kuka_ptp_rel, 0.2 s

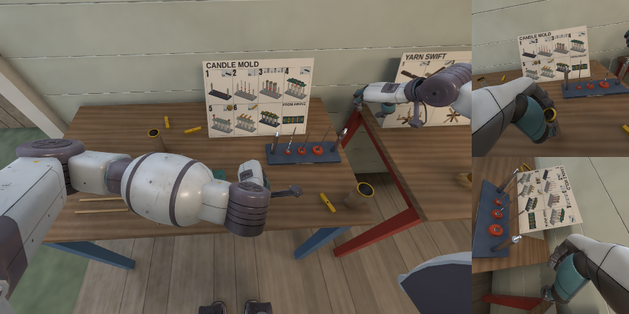R joints 40 79 -44 105 67 -37 -26, 648 -517 176, 33 -33 -88, 70 71 0, 45, tips 21 25 153, 30 90 155, 6 91 154. L joints 65 26 -99 136 10 -100 127, 391 -103 117, 10 -37 -92, -97 -26 0, 20, tips 22 -37 153, 33 -77 154, 9 -77 154. Torso joints 565. Base. Head -3 55. Camera 104 -4 694, 57 -3 -82, -5 -100 0

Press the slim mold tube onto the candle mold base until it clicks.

L: PTP_REL {A1 0.88, A2 -0.15, A3 0.55, A4 0.75, A5 1.26, A6 -0.77, A7 0.11}
L: GRIP(5.2)
L: SET_thumb({thumb_x -1.0, thumb_y 5.8, thumb_z 3.6})
L: SET_index({index_x 0.5, index_y -1.4, index_z 0.6})
L: SET_middle({middle_x 0.3, middle_y -1.0, middle_z 0.9})
